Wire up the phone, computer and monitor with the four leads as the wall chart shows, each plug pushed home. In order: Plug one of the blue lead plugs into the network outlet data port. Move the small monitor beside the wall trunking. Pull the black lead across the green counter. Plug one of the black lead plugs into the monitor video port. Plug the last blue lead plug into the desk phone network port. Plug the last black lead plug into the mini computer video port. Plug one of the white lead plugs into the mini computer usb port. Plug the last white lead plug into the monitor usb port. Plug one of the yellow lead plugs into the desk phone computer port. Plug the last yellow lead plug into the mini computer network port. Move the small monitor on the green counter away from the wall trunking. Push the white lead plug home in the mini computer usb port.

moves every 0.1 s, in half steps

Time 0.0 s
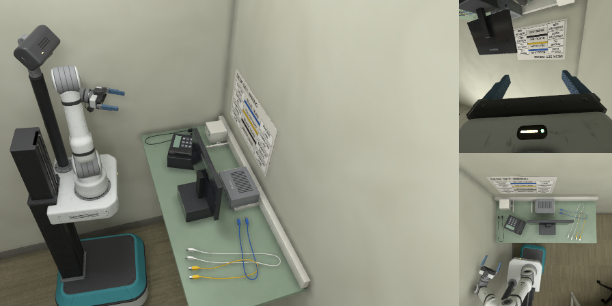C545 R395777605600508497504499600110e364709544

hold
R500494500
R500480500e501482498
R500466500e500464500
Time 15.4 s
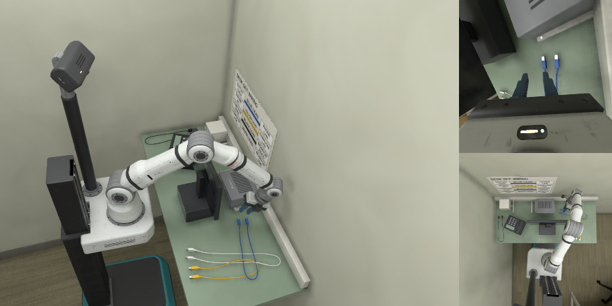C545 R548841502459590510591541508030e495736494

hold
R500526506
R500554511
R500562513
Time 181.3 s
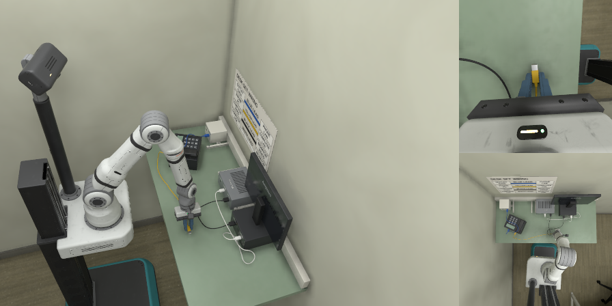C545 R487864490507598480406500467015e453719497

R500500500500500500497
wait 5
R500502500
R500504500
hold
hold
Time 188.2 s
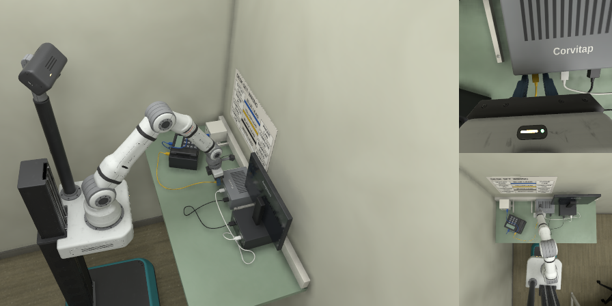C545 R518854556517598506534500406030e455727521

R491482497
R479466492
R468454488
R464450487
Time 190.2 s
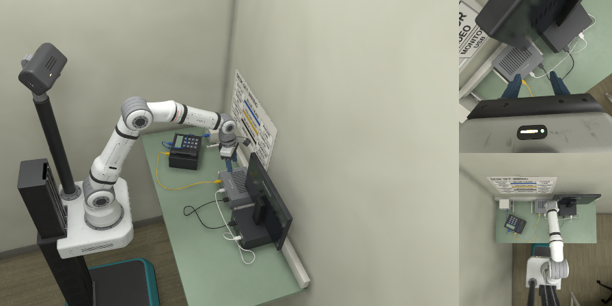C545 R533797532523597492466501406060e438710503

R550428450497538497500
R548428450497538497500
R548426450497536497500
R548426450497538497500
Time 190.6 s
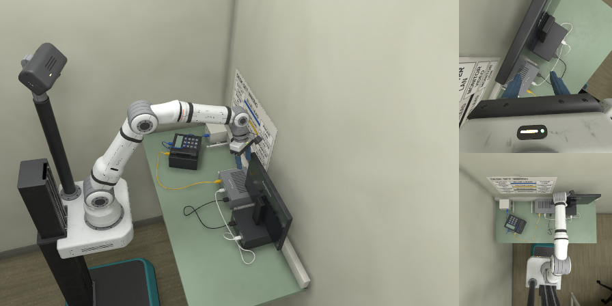C545 R544781521521597485441500419060e443713502

R550428450497538497500
R551432448497538497500
R558446442497538497500
R563468438496536499500
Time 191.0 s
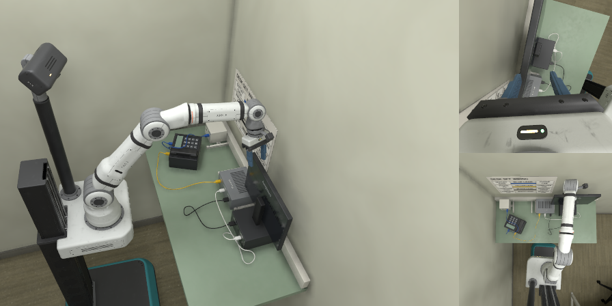C545 R555766509517596477420500440060e455720501

R563506438496536499500
R559538443496536499500
R547550453496526499500
R534548466498516499500
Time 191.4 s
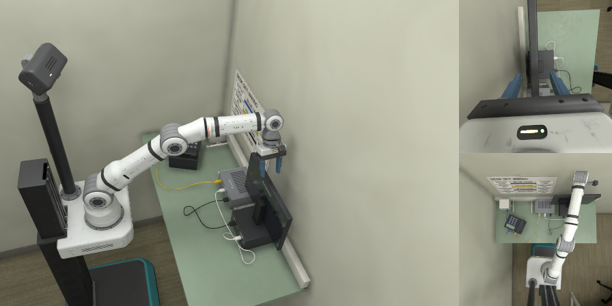C545 R567772497511595472408499461060e471735499

R517528483
R506508496
hold
hold
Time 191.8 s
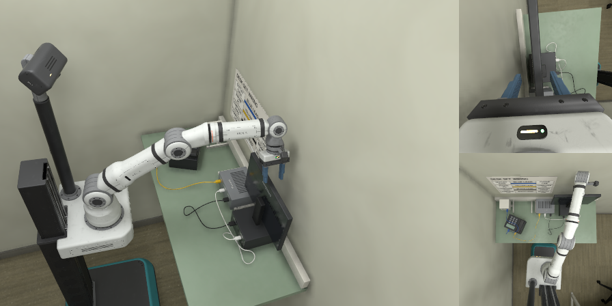C545 R570775495511595471407500464060e473738498

R494528498499500497485
R491554497
R491558497
R498556499
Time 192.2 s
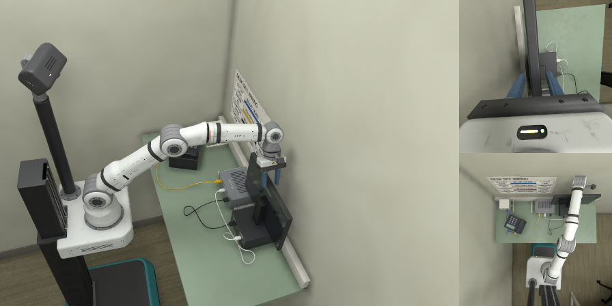C545 R568784494512595471407500464045e470733497

R502558501
R500552500
R498530499
R498510499
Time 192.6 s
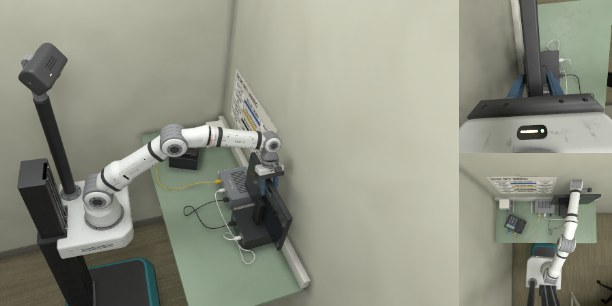C545 R569795494511595471407500464045e470734497

hold
hold
R500498500500500500460
R500498500500500500460
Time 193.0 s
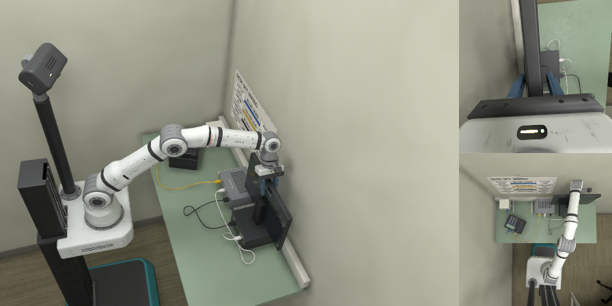C545 R569795494512595471407501464040e470733497

R500500500500500500460
R500500500500500500464
hold
hold
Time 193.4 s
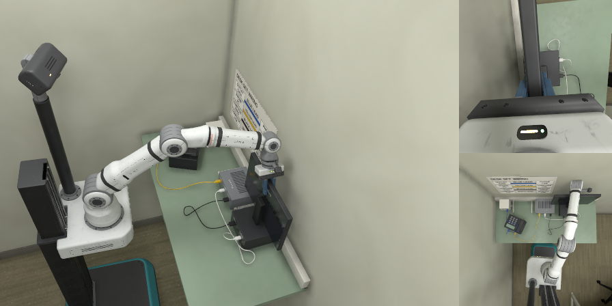C545 R568795494512595471406501465022e470734497

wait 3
R500494500
R500488500499500502500
R500480500
R498472499
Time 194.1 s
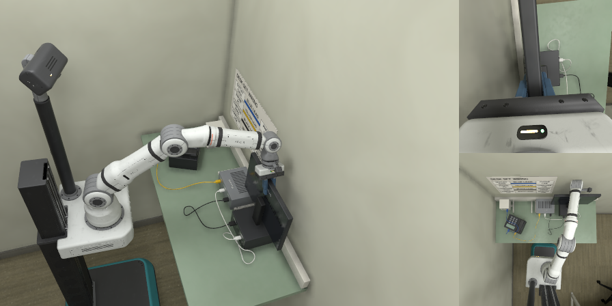C545 R569795494511595471406500465022e470734497

R496460499499500502500
R496450499499498504500
R494444500
R490434503
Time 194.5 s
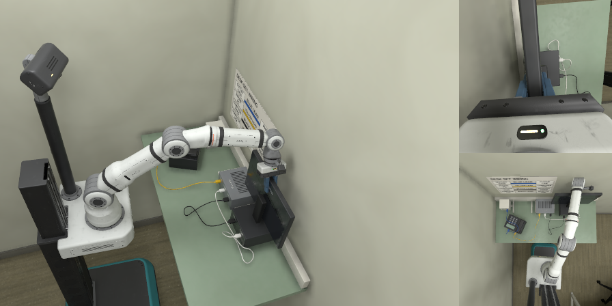C545 R569791494509595471407498464022e471735497

R492436504
R490444503
R488458498497500501500
R485456494
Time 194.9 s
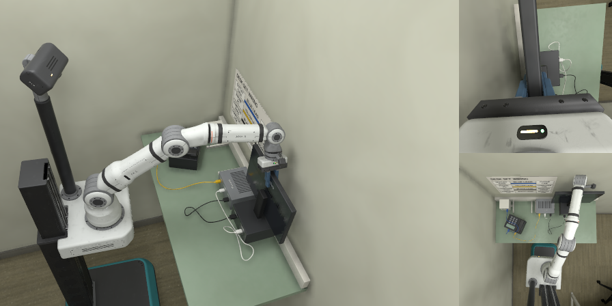C545 R569783495510595472407500464022e470734497

R478454490
R468452488
R459456483496500505500
R454460481
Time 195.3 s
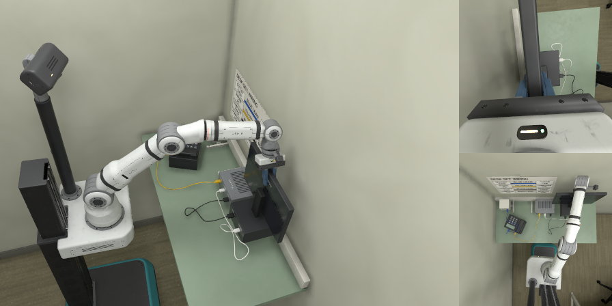C545 R565778492510595471407499465022e466729496

R446464478
R438468477
R425472477
R416474480
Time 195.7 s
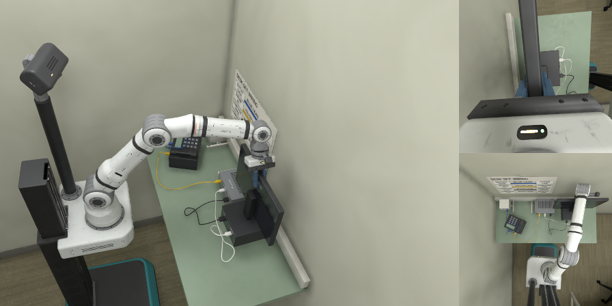C545 R553776487512595471407501464022e453718493

R410474484
R407476491
R405476503
R405476514
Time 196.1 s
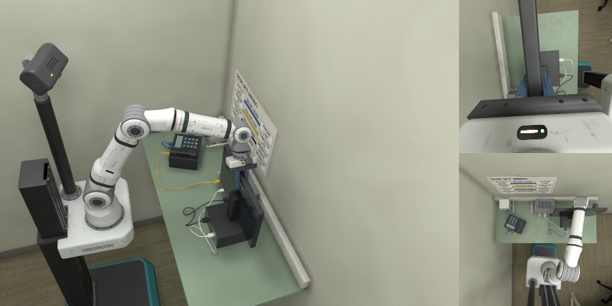C545 R535776484512595470407500464022e436708491

R409476528
R415478539498500506500
R423478548
R428478557
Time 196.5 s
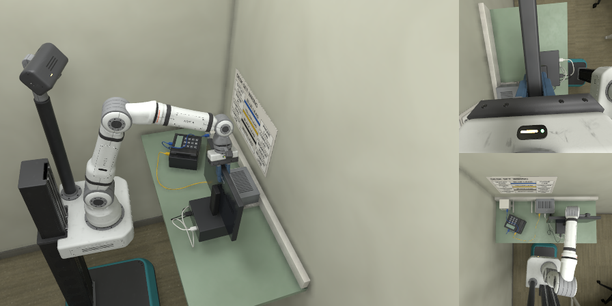C545 R518775492510595470406499465022e421703491

R433480565
R438482569
R447482568
R452480566
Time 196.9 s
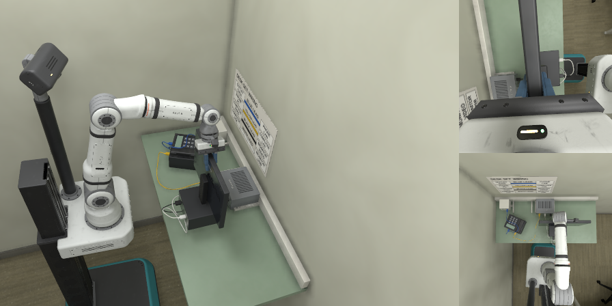C545 R505775506511595470406499465022e413701492

R460482562
R466484558
R471488551
R474490542
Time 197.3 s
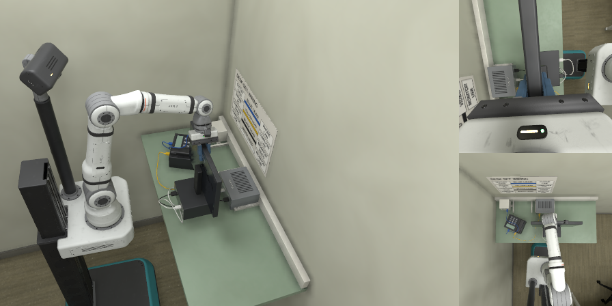C545 R499776518512595470406500465022e410701494

R477492532
R482492525
R485492518
R487490512
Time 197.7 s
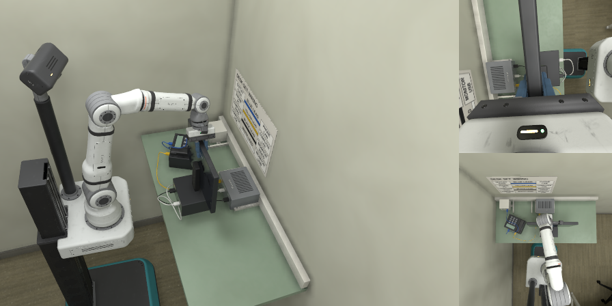C545 R496778524512595470406501465022e411701495

hold
hold
hold
R491494501
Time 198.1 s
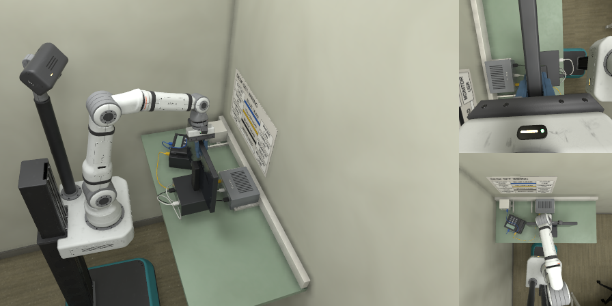C545 R496778525512595470406500465022e411701495

R491506501
R491510501
R491508501498500506500
R489508500
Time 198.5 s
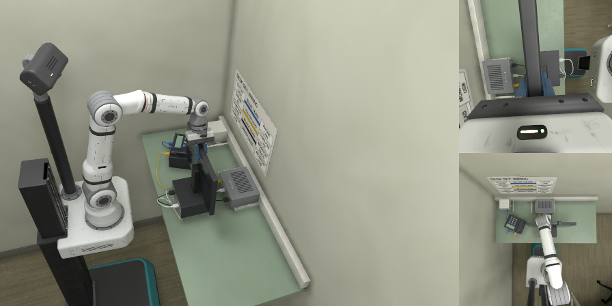C545 R496784525512595470406501465022e412701496

R489510500
R491510501
R491510501
R489508500499498508500
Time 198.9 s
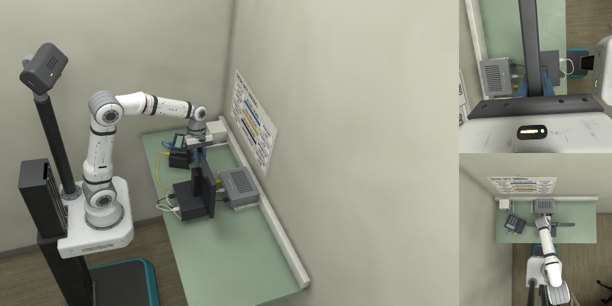C545 R495790525513595470406502465022e413702497

R489508500499498508500
R489500500
hold
hold
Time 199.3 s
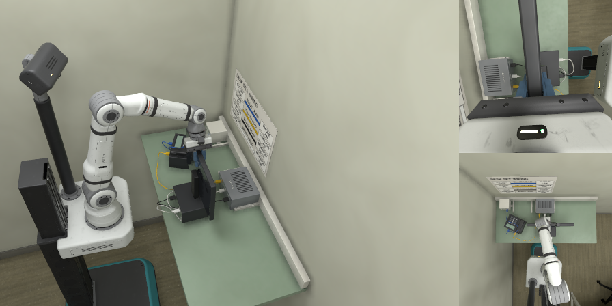C545 R495793525514595471406503465022e413702497

hold
R490494498
R490498498
hold
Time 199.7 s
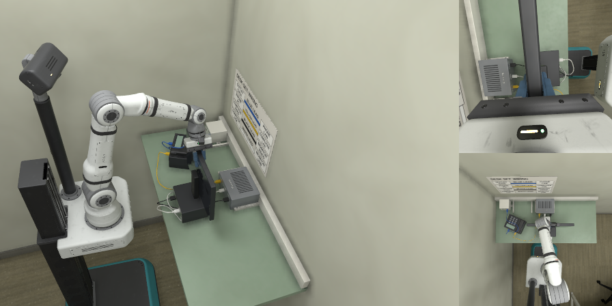C545 R495793525514595471406503465022e413702497

hold
R494506498500500506538
R496502499
R498500499
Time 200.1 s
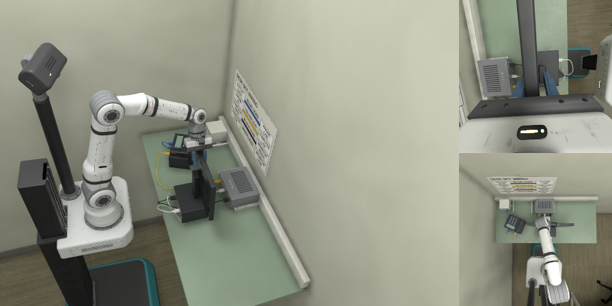C545 R495793525513595471406502465037e414702497

R498496499500498506500
R494476500
R494456500
R496446499
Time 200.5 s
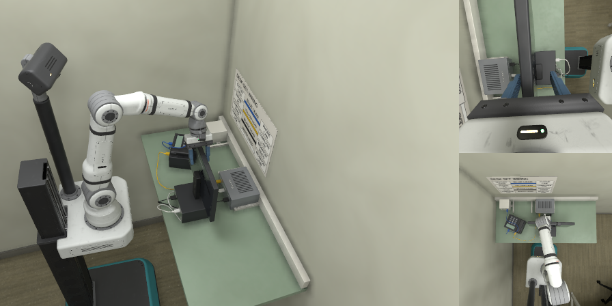C545 R495787525511595471407500464060e413702497

R498444499
R496446499
R496450499
R499468497
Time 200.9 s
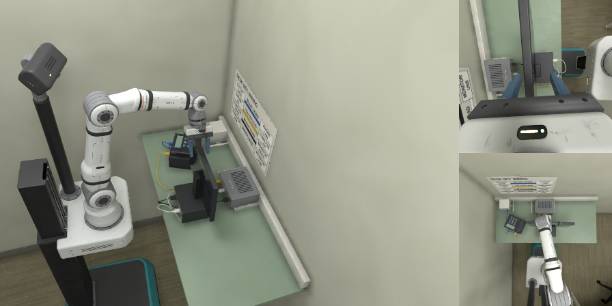C545 R494775525511595471407500464060e409701495

R500488500
hold
R500500500
R500496500500500500540
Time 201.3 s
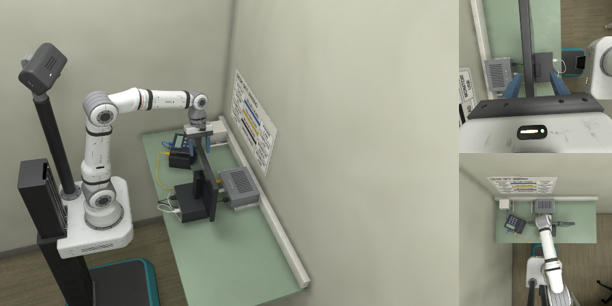C545 R494775525511595471407500464060e409701495

R497476503500500500540
R491454512500498500540
R480444525497488497540
R467448537495478496500
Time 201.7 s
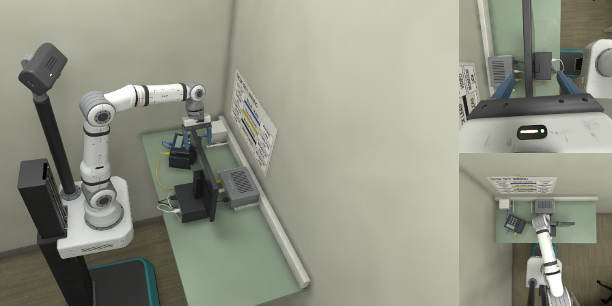C545 R491765529514594470409501459092e407700494

R459458547492472497500
R456468550492470497500
R455476552493470495500
R453478551493470495500
